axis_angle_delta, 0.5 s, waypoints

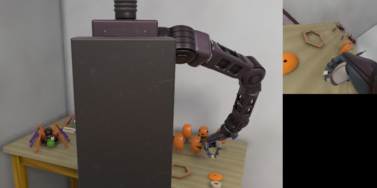R 355 -374 47, 1 0 -100, 42 91 0, 9, tips 13 27 105, 20 48 105, 5 48 105, -8 34 50, -18 33 45. Base. Camera -785 -23 611, 97 -3 -24, -3 -100 0

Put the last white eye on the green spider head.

position: 0.0 0.0 2.1; rotation: 0.82 0.56 0.14 0.1; gripper: 0.0; thumb: 0.1 0.8 -0.2; index: -0.1 -0.4 -0.1; middle: 0.0 -0.3 -0.1; ring: 0.0 0.0 0.0; little: 0.0 0.1 -0.1
base: 0.0 0.0 0.0
